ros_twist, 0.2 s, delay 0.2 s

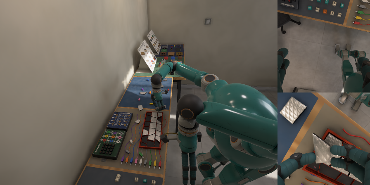R 442 -208 55, -2 1 -100, -47 88 2, 23, tips 0 -22 129, 12 18 131, -12 19 130. L 368 378 266, 0 0 -100, 0 -100 0, 126, tips 0 75 145, 12 -74 147, -12 -74 147. Base. Camera 468 758 786, 9 -85 -52, -100 -5 -8

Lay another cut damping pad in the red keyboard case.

right_twist: {linear: {x: 0.017, y: 0.285, z: -0.006}, angular: {x: 0.00, y: -0.02, z: 0.83}}
right_gripper: {position: 0.008}
right_thumb: {thumb_x: 0.000, thumb_y: 0.000, thumb_z: 0.000}
right_index: {index_x: 0.000, index_y: 0.000, index_z: 0.000}
right_middle: {middle_x: 0.000, middle_y: 0.000, middle_z: 0.000}
left_twist: {linear: {x: 0.000, y: 0.000, z: 0.000}, angular: {x: 0.00, y: 0.00, z: 0.00}}
left_gripper: {position: 0.126}
left_thumb: {thumb_x: 0.000, thumb_y: 0.000, thumb_z: 0.000}
left_index: {index_x: 0.000, index_y: 0.000, index_z: 0.000}
left_middle: {middle_x: 0.000, middle_y: 0.000, middle_z: 0.000}
cmd_vel: {linear: {x: 0.000, y: 0.000}, angular: {z: 0.00}}
